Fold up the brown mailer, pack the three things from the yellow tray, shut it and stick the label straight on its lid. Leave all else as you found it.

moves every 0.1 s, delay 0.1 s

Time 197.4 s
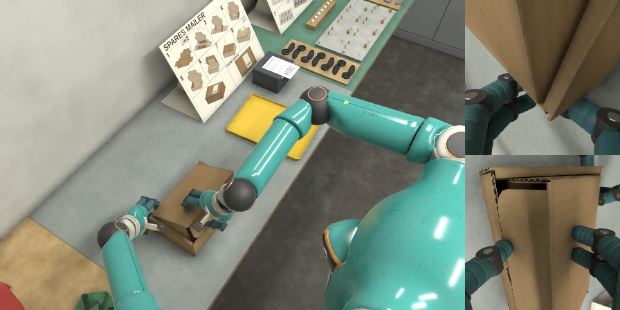C552 R475746389458587527428450548055t500463646i512535646m488535646e548687429 L439762399517571569482571431008t500513646i512488646m488488646e467700298

R499512501488500481500t500503499i500497500
R504512499488500482500t500508499i500493500m500493500
R506502496489500484500i500496500m500496500
R508503495490500485500i500496500m500495499 Lt500501500
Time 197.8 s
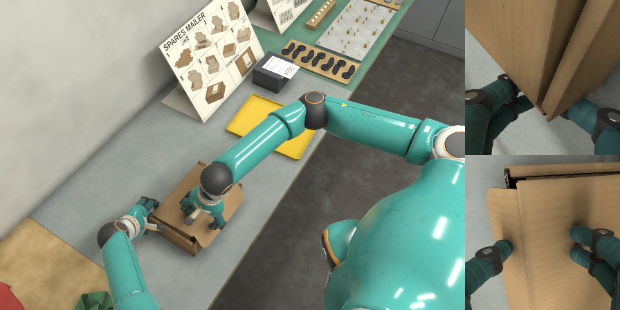C552 R477749389482597513419478554052t500464645i512533646m488534647e547689427 L439762399517571568483571431007t500512645i512488646m488488646e467700298

R507506495491500486500t500504500i500496500m500495500
R505507496493500490500t500496500i500503500m500502500
R503507498495500494500i500505501m500505501
R503509498497500496500t500495501
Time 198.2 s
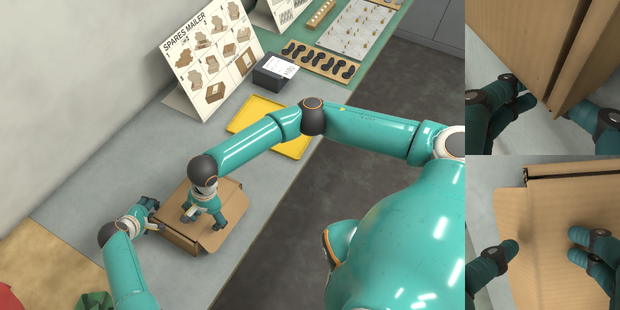C552 R479751387498600502417497556048t500467645i512532646m488533646e545690423 L439762399517571569483571431008t500513645i512488646m488488646e467699298

R502511499i500504501m500504501
Ri500504501
R501511500m500503501
hold
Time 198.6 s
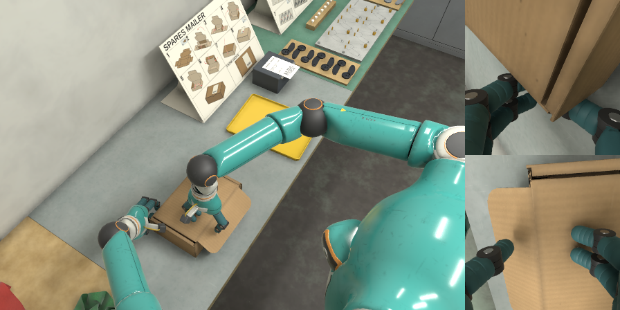C552 R480751386498600501417498556054t500464646i512535646m488535646e545691423 L439762399517571569483571431008t500513645i512488646m488488646e467700298

Rm500503502
hold
Ri500504502
Rm500504502 L498499501
L497499501
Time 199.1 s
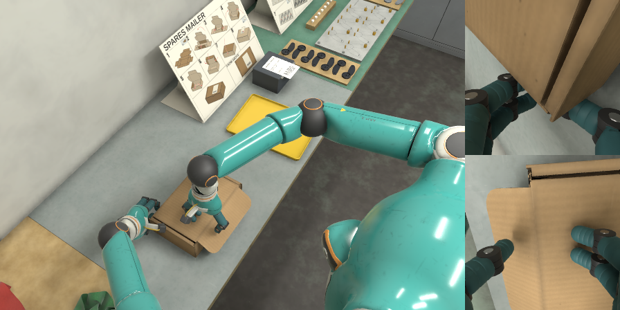C552 R480751386498600501417497556054t500464646i512535646m488535646e545691423 L439762399517571569483571431008t500513645i512488646m488488646e467700298

Ri500504502
Rm500504503
hold
hold
R500498500t500493500i500513502m500513502
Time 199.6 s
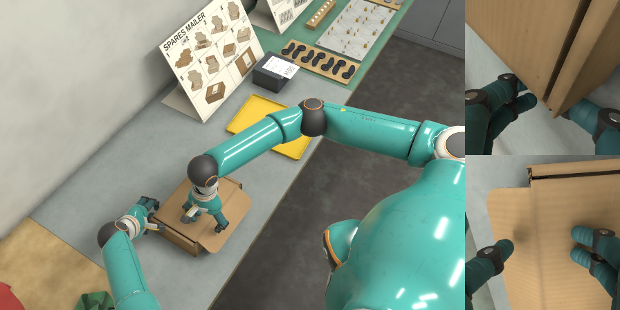C552 R480751386498600501417497556054t500464646i512535646m488535646e545691423 L439762399517571569483571431008t500513645i512488646m488488646e467700299

R500484500t500491499i500517501m500516501e498488500
R499472501i500513500m500516500
R500467500t500496500i500501499m500507499
R502469499500500501500i500496499m500497499
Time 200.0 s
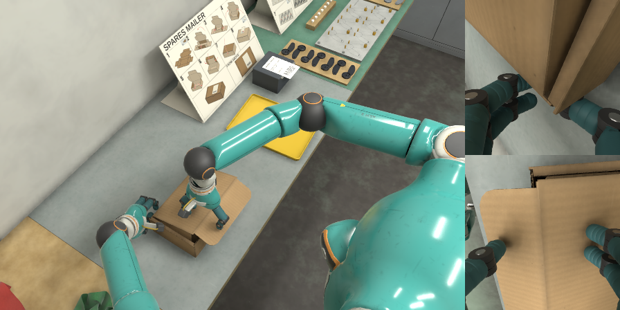C552 R480743386500600500417500556078t500455645i512549648m488550648e545687424 L438761399517571569483571431008t500513645i512488646m488488646e467699299

R501469499502500503500i500495499m500494499
R502469498504500504500m500494499
R503470498504500506500
R504476498504500506500
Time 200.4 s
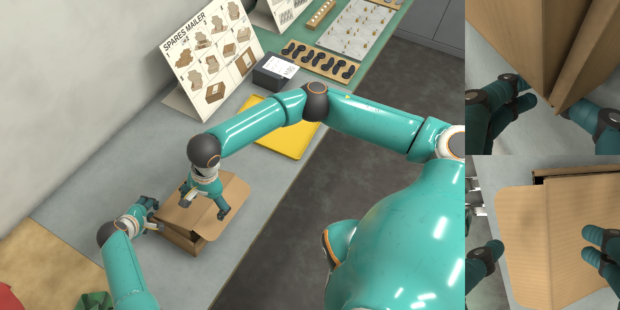C552 R481729386494600504417493556074t500454646i512545647m488545646e545679425 L438761399517571569483571431008t500513645i512488646m488488646e467699299

R503484498503500504500
R501492499502500502500
hold
hold
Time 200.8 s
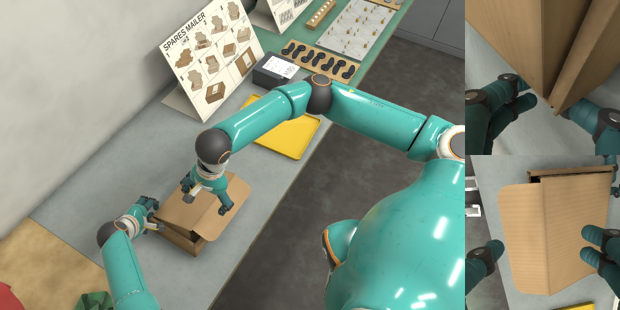C552 R481723385489599508418486555073t500454646i512544647m488544646e546675426 L439762399517571569483571431008t500513645i512488646m488488646e467699299

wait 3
R500501499
hold
R500501500
hold
hold
R505510497502499504500t500491500i500510500m500510500
R509519495504499508500t500486500i500514500m500514500e506506510
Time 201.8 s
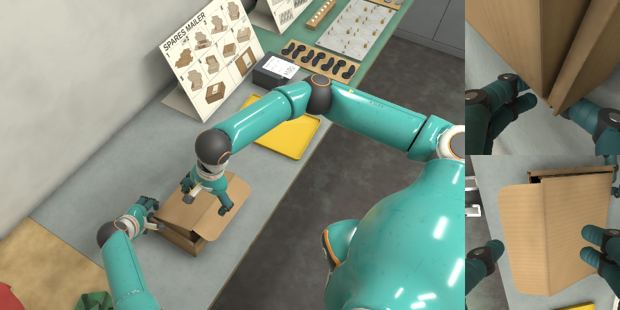C552 R481723385488599509418485555074t500454646i512545647m488545646e546675426 L439762399517571569483571431008t500513645i512488646m488488646e467699299

R508523496505499508500
R504523498504499506500
R501525499502499504500
R499524501502500503500
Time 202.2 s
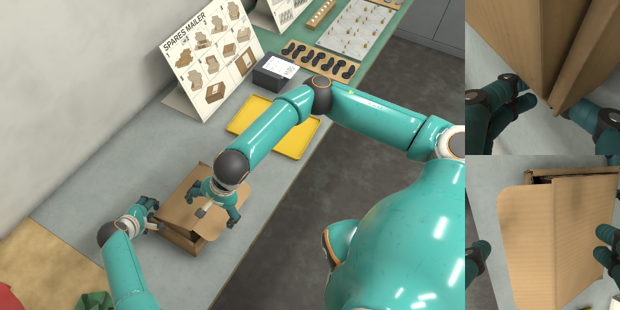C552 R484733384478596515419473552100t500441646i512558647m488558646e548679429 L439762399517571569483571431008t500513645i512488646m488488646e467699299

R498520501
R499514500
R499508500
hold
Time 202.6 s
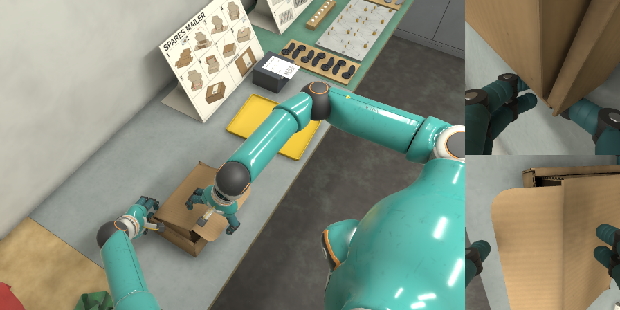C552 R483741384476596516420471552100t500441646i512558647m488558646e548683429 L439762399517571569483571431008t500513645i512488646m488488646e467699299

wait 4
R500499501
hold
hold
hold
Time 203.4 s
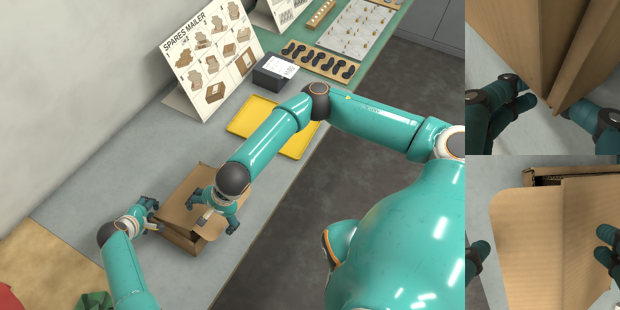C552 R483741384476596516420471552100t500441646i512558647m488558646e548684430 L439762399517571569483571431008t500513645i512488646m488488646e467700299

R497500502
R494500504
R492500505
R492501505
R491501506
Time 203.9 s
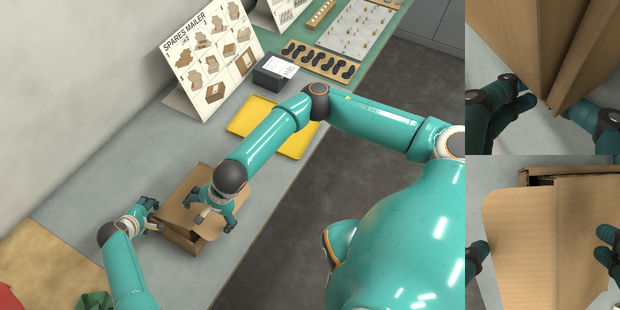C552 R481741386476596516420471552101t500440646i512558647m488558646e548684429 L439762399517571569483571431008t500513645i512488646m488488646e467700299

R490502506t500501500
R489503507
R488504508499500499500t500502500
R487504509498500497500t500503500 Lt500500501
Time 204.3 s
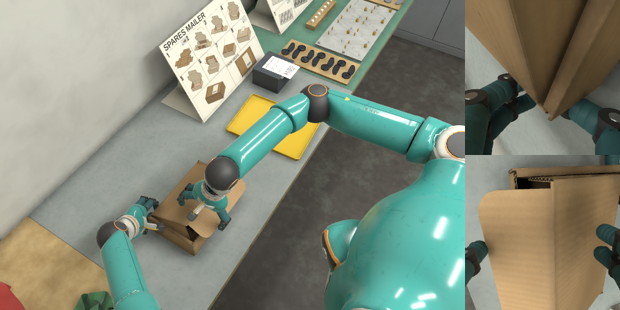C552 R477741388476596516420471552103t500438645i512558647m488558646e547684428 L438762399517571569483571431008t500513645i512488646m488488646e467700299

R486505509498500496500
R487505508497500496500t500504500
R488506507496500496500t500505501
R490506507497500495500
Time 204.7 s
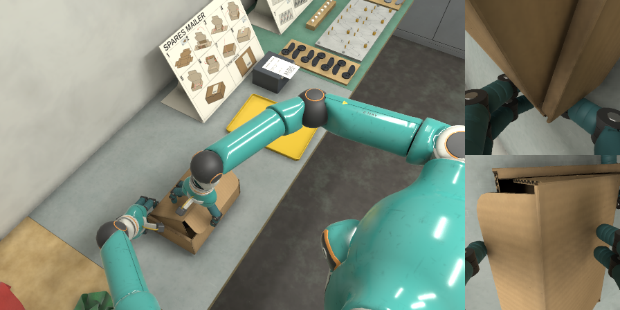C552 R472743392482598512418478553103t500438645i512558647m488558646e545685425 L438762399517571569483571431008t500513646i512488646m488488646e467700299

R492505504497500495500
R495502502498500497500t500505501
Lt500500499
hold
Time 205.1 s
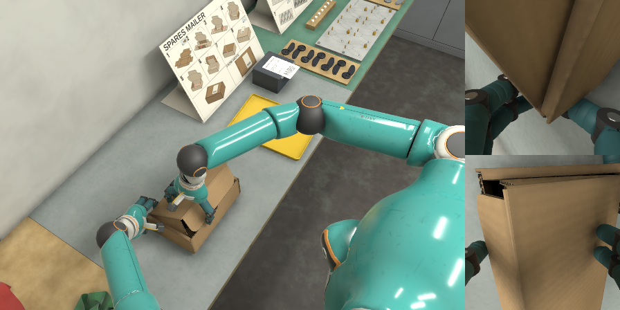C552 R469746394489599507417486554102t500439645i512558647m488558646e543686421 L438762399517571569483571431008t500513646i512488647m488488646e467700299

Rt500505501 Lt500499499
R500500501500502501500
R502499503501509501500e501496503
R505499505502517502500
R506498506503521503500
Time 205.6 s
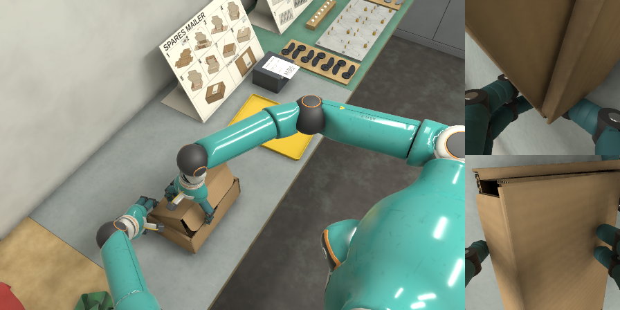C552 R469745394489599508420486558101t500440645i512558647m488558646e543686421 L438762399517571569483571431008t500513645i512488646m488488646e467700299

R507498505504522504500
R508497504506522505500
R509496503507521505500
R508496502508521505500
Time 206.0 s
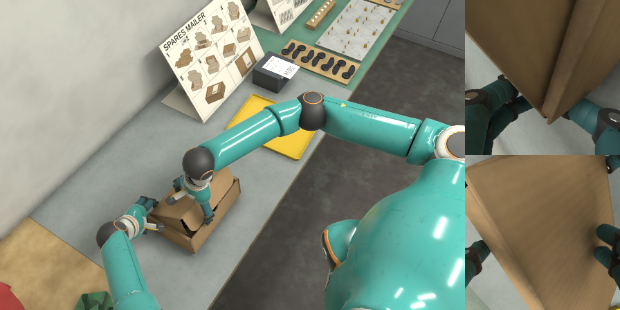C552 R472744396487598518442478578100t500441646i512558647m488558646e544685423 L438762399517571569483571431008t500513645i512488646m488488646e467700299

R507496501508519504500
R505499501503512502500
R501502502498505500500
R498505503497501499500t500502500
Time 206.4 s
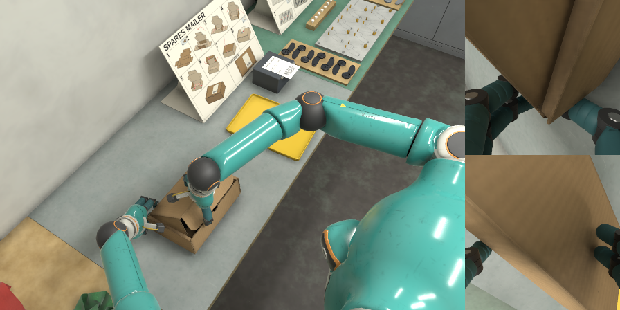C552 R475743397488595529464468588099t500442646i512558647m488558646e544684422 L438762399517571569483571431008t500513645i512488646m488488646e467700299

R497505503498501499500 Lt500500501
R497506503t500502500m500499501
R497506503m500498501
R497506502500500500500t500502501
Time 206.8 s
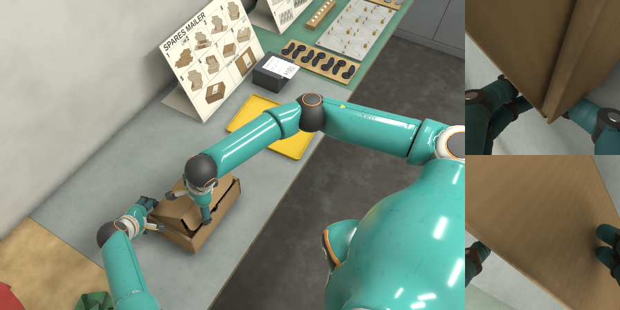C552 R474744398489596526464472589101t500441645i512558647m488560646e544685422 L439762399517571569483571431008t500513646i512488646m488488646e467700299

R498505501m500497501
Lt500500499
Rm500497501
Rt500505501
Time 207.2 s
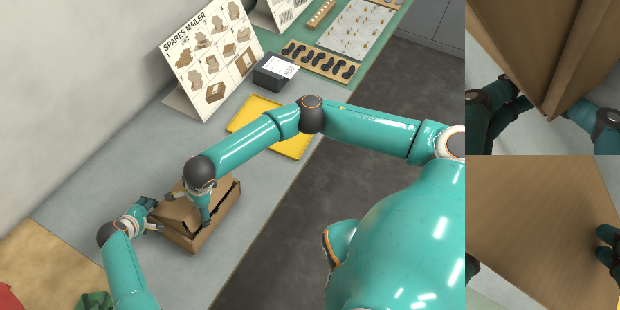C552 R474746398490596526463472589103t500438646i512558647m488559647e543686421 L438762399517571569482571431008t500513645i512488646m488488646e467700299

hold
Rt500506501
R499503502498501500500t500506500
R498504503495501499500t500507500m500497500
R499504503493501498500e502500503
R499505503493501498500t500507501m500495501
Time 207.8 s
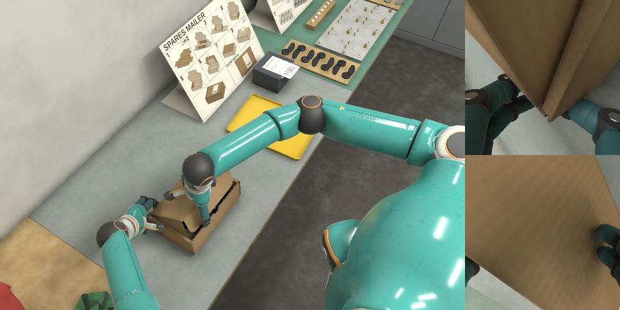C552 R473746398491597522463476589104t500439645i512558647m488561646e543687421 L438762399517571569482571432008t500513645i512488646m488488646e467700299

R500506503493502498500m500493502
R501508502493502498500t500507501m500491503
R501506502493502498500
R501505501494501498500m500492502
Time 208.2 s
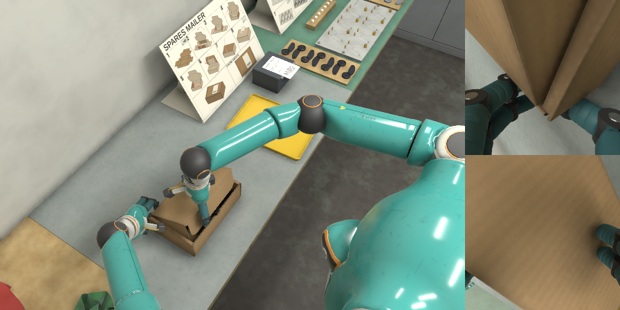C552 R473747399494599515463483591101t500441646i512558647m488561646e544687422 L439762399517571569483571431008t500513645i512488646m488488646e467700299

R501506501494501497500m500492502
R501506501495501498500m500492502
R501505501496500499500
Rt500504501 Lt500499501
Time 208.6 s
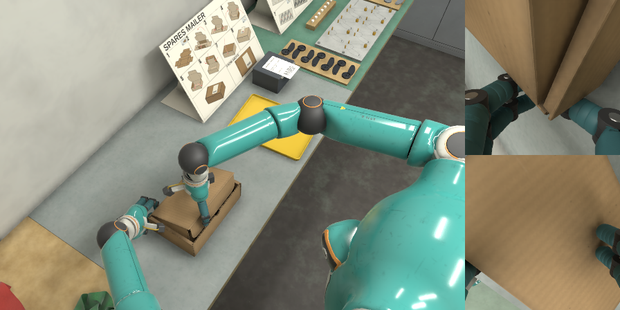C552 R474748399496599511462489592100t500442646i512558647m488560646e544688422 L439762399517571569483571431008t500513645i512488646m488488646e467700299

hold
Rm500491502
R501504501t500504500
R504504501497494499500
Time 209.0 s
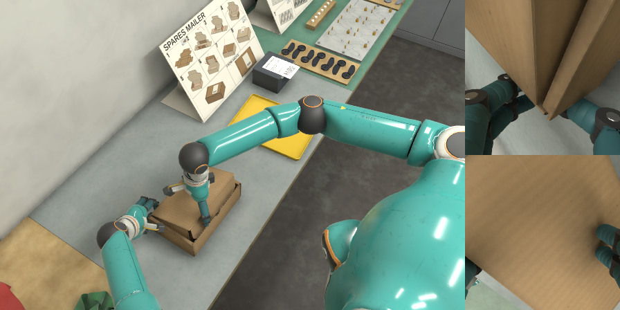C552 R474748399496599510462489592101t500441646i512558647m488560646e544688423 L439762399517571569483571431007t500512646i512488646m488488646e467700299

R508505502496488498500 Lt500500499
R509505503494485497500m500491501
R509504503494484497500
R510505503495483497500t500498500 Lt500501500
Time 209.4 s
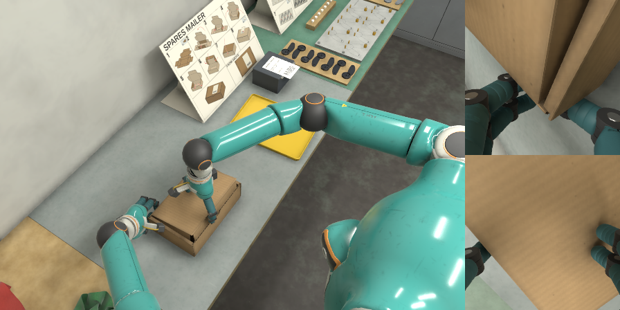C552 R477749400497600505446494584095t500444646i512558647m488555647e546689426 L439762399517571569483571431007t500512645i512488646m488488646e467700299

R510506502495483497500t500496500m500497501
R509506503495483496500
R508507504496484496500m500498501
R507508504497486496500m500499500
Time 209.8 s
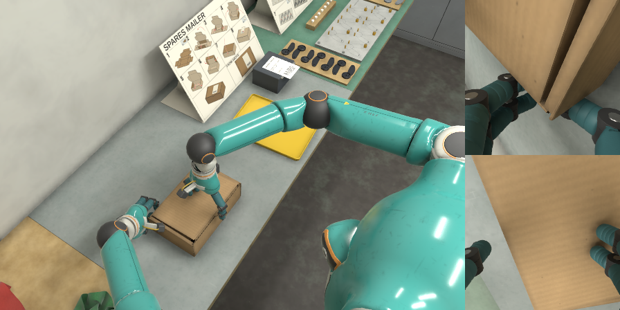C552 R480750401500600499427501569098t500441646i512558647m488554647e549690429 L439762399517571569483571431008t500513645i512488646m488488646e467700299

R506507503497488497500
R504505502498492498500m500501500
Rm500501500
Rm500502500
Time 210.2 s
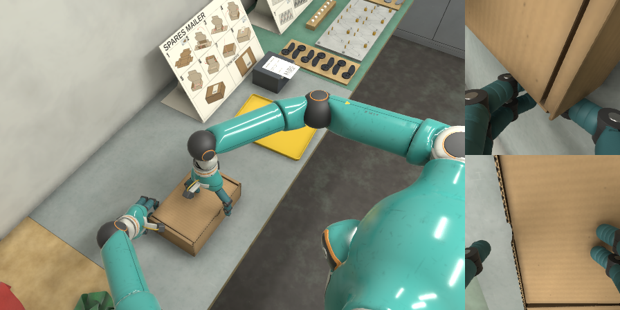C552 R482751402503600498418504558099t500441646i512558647m488555647e550691430 L439762399517571569483571431008t500513645i512488646m488488646e467700299

hold
R502501500t500505500i500496500m500496500 L498497499t500505500i500495500m500496500
R504482503500500500500t500513500i500488500m500488500 L489479494t500512500i500490500m500490500e496484497
R509461509503500503500i500488500 L479460486498501501500t500512500e494473493
R518462519507500510500i500488500m500488500e525476533 L480455478495504503500t500506500e494469491
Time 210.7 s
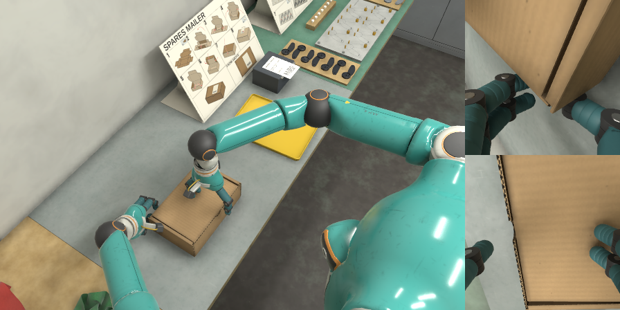C552 R482749403503600498418503557089t500446646i512554647m488551647e550690432 L437759398517571568483571431017t500518646i512484646m488484646e466697298

R528482528510499516500t500504500i500488500m500488500 L487467471490507504500t500501500i500497500
R533492535513499519500t500504500i500488500m500488500 L495471466487509505500t500499500
R537492540515499522500t500506500i500488500m500488500 L507472461484512507500
R540492542516499524500t500508500i500488500m500488500 L520477458482514508500
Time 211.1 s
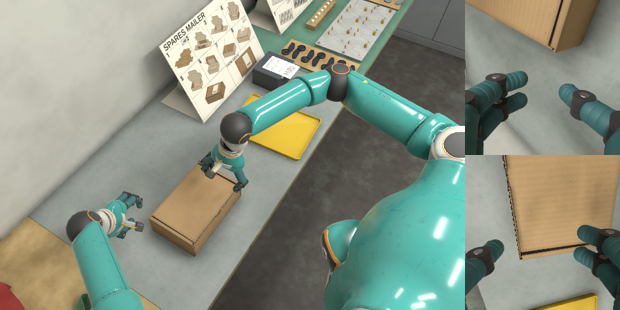C552 R492737414481597513420477555066t500455646i512539647m488536647e565683448 L431742386518580558473560425029t500524646i512478647m488478646e464684293

R542492542516499524500t500511500i500488500m500495500 L534484460481514508500e502465477
R537494538515499522500t500512500i500495500m500495500 L538490466483512507500e503470481
R529495530512499517500t500512500i500495500m500496500 L532494474486509505500e503479487
R518497519508500511500t500503499m500496499 L521497483491506503500e502488493
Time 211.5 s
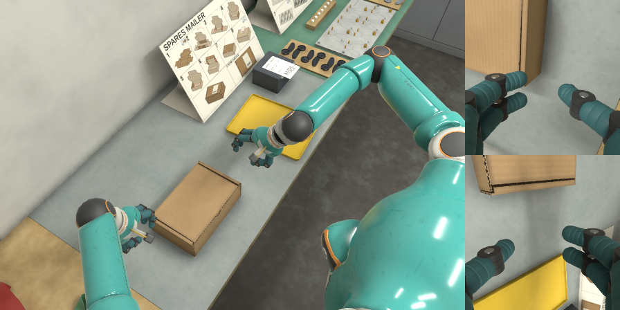C552 R508734433449579534435439544043t500466646i512526647m488527647e594683462 L443735369516593532453536420029t500524646i512478647m488478646e465670283

R507499508504500505500t500510497i500490498m500490498 L509500492
Rt500503499i500498500m500498500 L502500498499501500500
R500501500t500510498i500495499m500495499
Rt500500501i500504501m500504501
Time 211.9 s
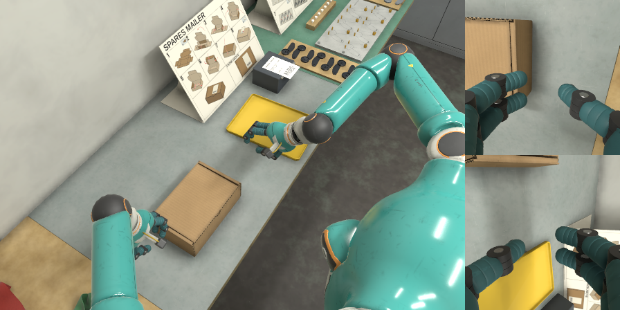C552 R513732438441570539441429539027t500476644i512520646m488519646e603683464 L449734364515596523448528420029t500524646i512478647m488478646e465666281

hold
hold
Rt500498501 L502501500
hold
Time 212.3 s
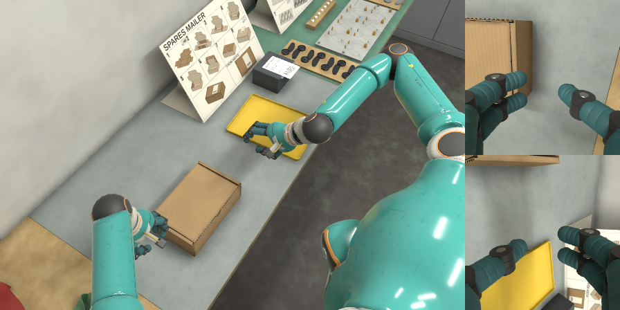C552 R513733438441571539441429539029t500476645i512523647m488523646e603683464 L449734364515596523447528420029t500524646i512478647m488478646e465666281

hold
hold
R511501520502500503500t500497500i500503500m500503500
R523502541504500507500e552490504
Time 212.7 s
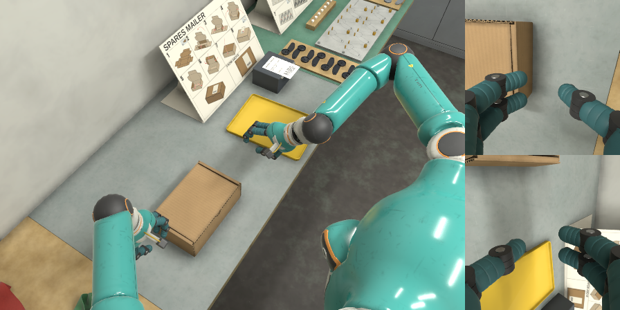C552 R513733438441571539441429539031t500475646i512523647m488523647e603683464 L449734364515596523447528420029t500524646i512478647m488478646e465667281

R529502550505500509500t500498500e563486501
R529502549505499508500e558486495
R528502548505499508500e553485491
R528503548505500508500
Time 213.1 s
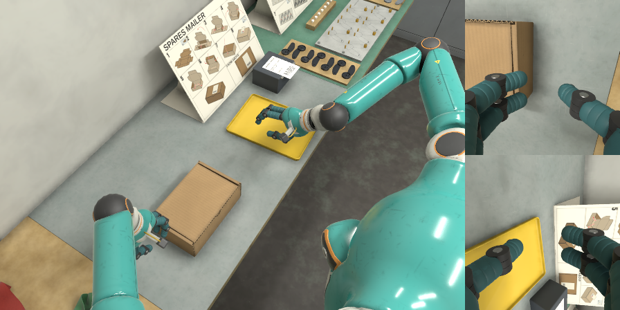C552 R524733457434561543449421534036t500473646i512526647m488526647e626678465 L449734364515596523447528420029t500524646i512478647m488478646e465666281

R528503549505500508500
R527502549505500508500
R528502549505500508500
R528502548505500508500
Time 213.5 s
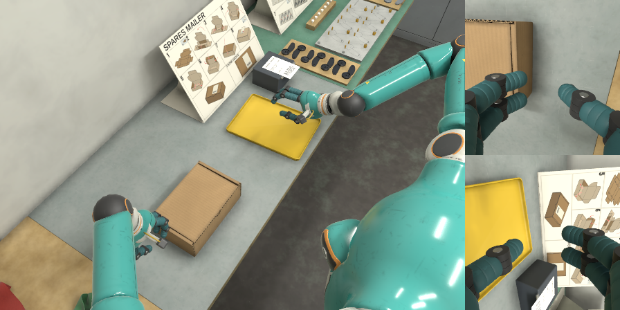C552 R535734479427549547459413527036t500473646i512526647m488526647e644672460 L449735364515596523447528420029t500524646i512478647m488478646e465666281

R528503548505500508500
R528503549506500508500e511498495
R528503549506500508500
R526503545505499508500
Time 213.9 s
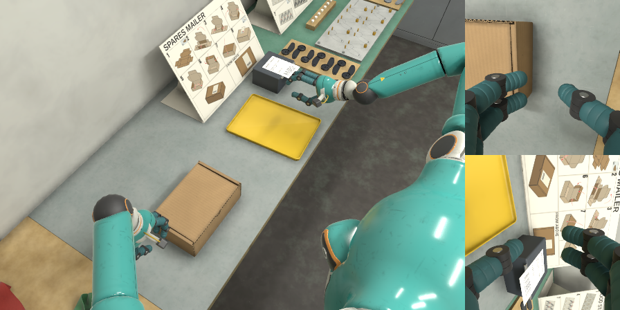C552 R547734500422536551470407520036t500473646i512526647m488526647e652670456 L449734364515596523447528420029t500524646i512478647m488478646e465666281

R518503530
R508502515501500502500
R503501508
R503503506
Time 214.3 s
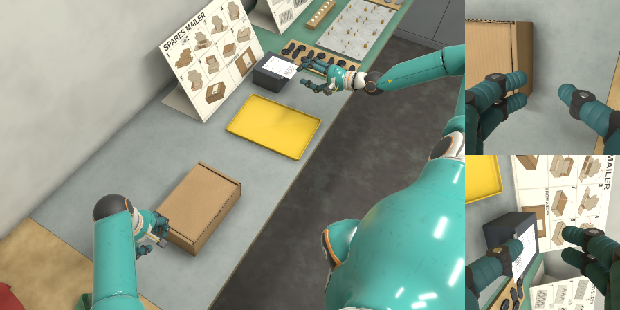C552 R555735513419528551476404515036t500473646i512526647m488526647e654672456 L449734364515596523447528420029t500524646i512478647m488478646e465666281

R504502507500500501500
R504502507
R504502507
R503502506501500500500
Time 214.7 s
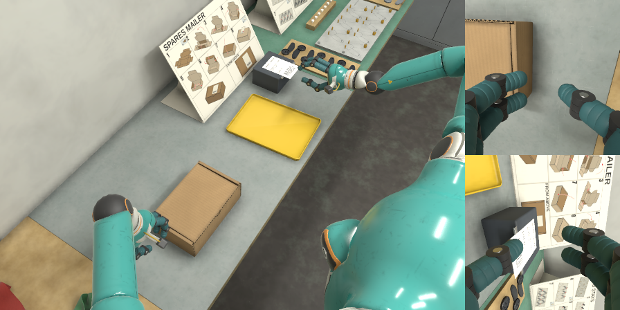C552 R557736516419528551477404515036t500473646i512526647m488526647e654674456 L449735364515596523447528420029t500524646i512478647m488478646e465666281

R503502507
R503503507500500501500
R497504503500499501500e502511500
R495505502500498501500e507523498
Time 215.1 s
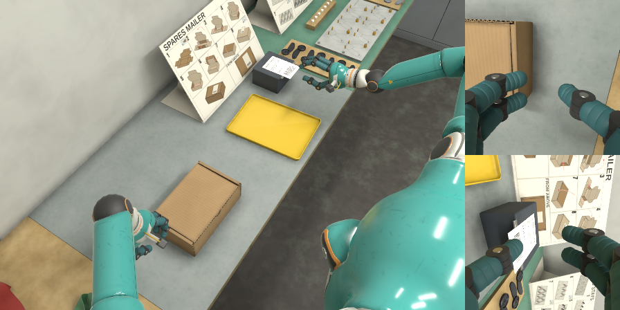C552 R558737519419527551478404515036t500473646i512526647m488526647e654675456 L449735364515596523447528420029t500524646i512478647m488478646e465666281

R504503507500500500500e517529492
R505502509e520540488
R495500507501500500500e515559486
R498500507501500501500e510574477
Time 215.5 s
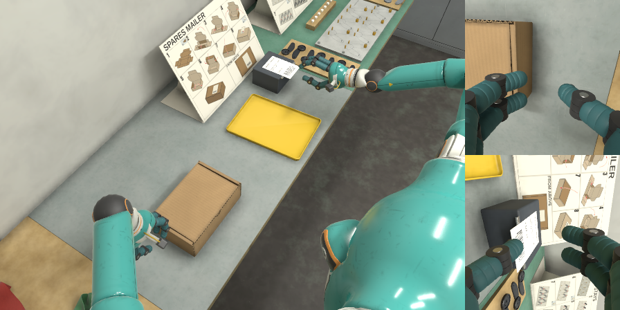C552 R558739521418527551477404515036t500473646i512526647m488526647e659688453 L449735364515596523447528420029t500524646i512478647m488478646e465667281

R515500512501502501500e509571471
R520502512e504547478
R511500509e498523490
R504503507e495514496
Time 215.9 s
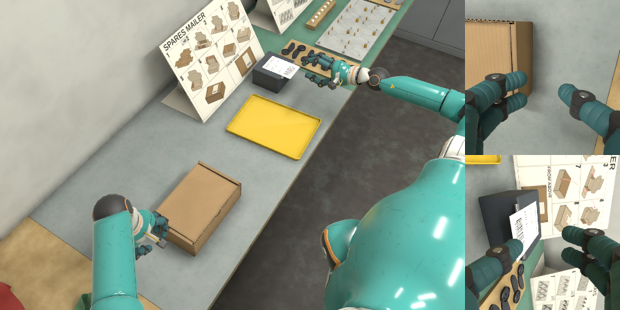C552 R561739525418526552478403514036t500473646i512526647m488526647e663714444 L449734364515596523447528420029t500524646i512478647m488478646e465666281

R501500505e496508498
Re498503499
hold
hold
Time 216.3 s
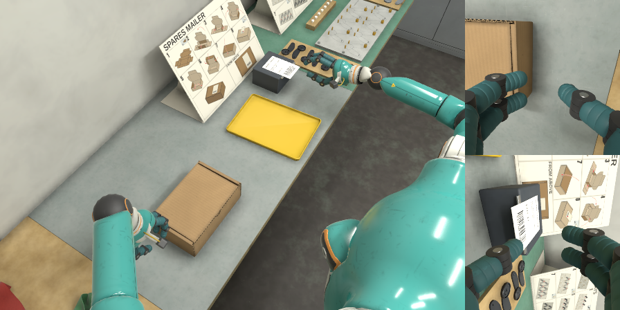C552 R563740527418526552478403514036t500473646i512526647m488526647e661718442 L449734364515596523447528420029t500524646i512478647m488478646e465666281

R495510505t500503500i500497500m500498500
R491520511t500505500i500495500m500495500
R489525513t500505500i500495500
R489523513t500505500i500495500m500495500
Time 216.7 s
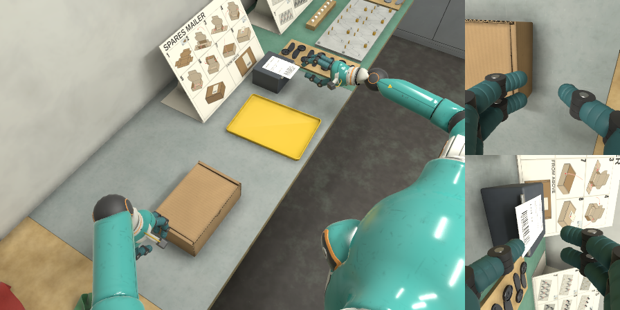C552 R561744529418526552478403514032t500475646i512524647m488524647e657723442 L449735364515596523447528420029t500524646i512478647m488478646e465666281

R487520513t500505500i500495500m500495500
R485516513t500505500i500495500m500495500
R485510511t500505500i500495500m500495500
R488504509t500505500i500495500m500495500
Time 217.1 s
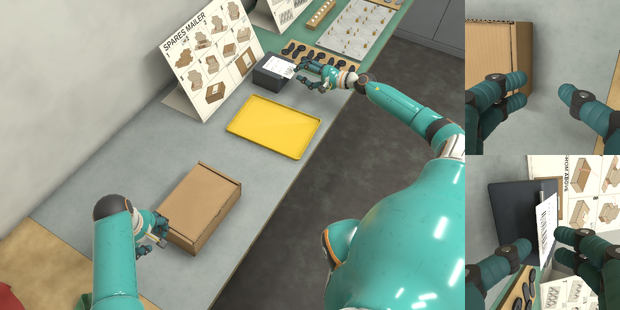C552 R555753535418525552479403514020t500481646i512518647m488518647e645731443 L449734364515596523447528420029t500524646i512478647m488478646e465666281

R493501505t500505500i500495500m500495500
Rt500505500i500495500m500495500
Rt500505500i500494500m500495500
Rt500505500i500494500m500495500
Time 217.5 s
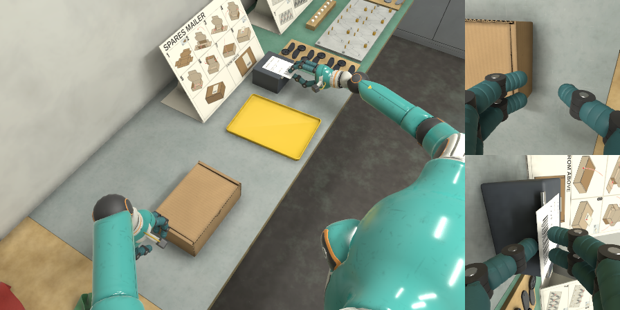C552 R552754537418526552478403514008t500488646i512512647m488512647e640731444 L449734364515596523447528420029t500524646i512478647m488478646e465666281

Rt500505500i500494500m500495500
Rt500504500i500495500m500495500
R500497500t500508496i500493497m500494497
R500494500t500517490i500486492m500488493
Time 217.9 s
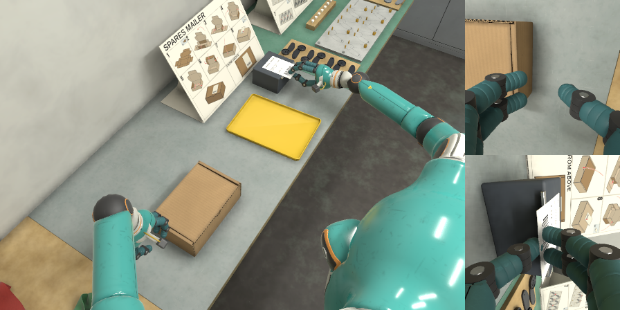C552 R552754537419526552478403514000t500492646i512507648m488508647e640731444 L449735364515596523447528420029t500524646i512478647m488478646e465666281

R501489499t500524485i500481489m500483490
R504485497t500522486
R510479495t500522487i500481490m500482491e520487502
R512473493e525482502
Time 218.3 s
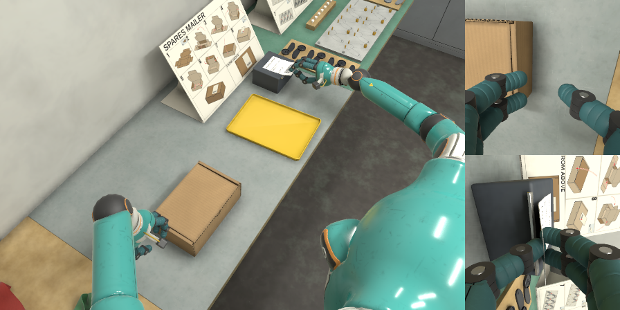C552 R552750537419526552478403514000t500495644i512506646m488506646e643728446 L449735364515596523447528420029t500524646i512478647m488478646e465666281

R514466492e530474503
R515463491e530469503
R510477493e519480501
R503491497e506494500
